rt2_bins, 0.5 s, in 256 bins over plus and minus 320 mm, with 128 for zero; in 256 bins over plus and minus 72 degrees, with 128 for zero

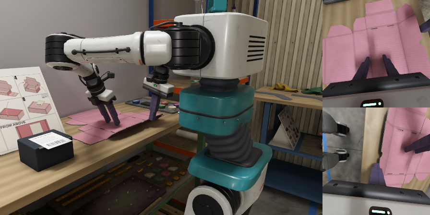R 348 -32 50, 22 -1 -97, 97 0 22, 0. L 517 48 19, 1 -43 -90, -100 -1 -1, 49. Base. Camera -267 742 361, 57 -78 -26, -80 -59 1

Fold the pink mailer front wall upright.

0 151 128 130 128 152 128 254 128 128 128 128 128 128 156 128 128 128
